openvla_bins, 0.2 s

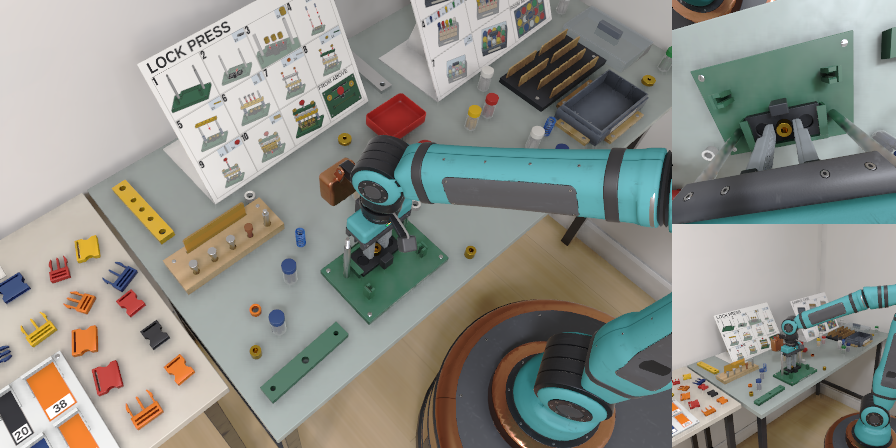R 73 40 1050, 0 54 84, -76 55 -35, 25. Camera 949, 0 -54 -84

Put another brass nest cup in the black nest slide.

130 120 114 128 128 128 59
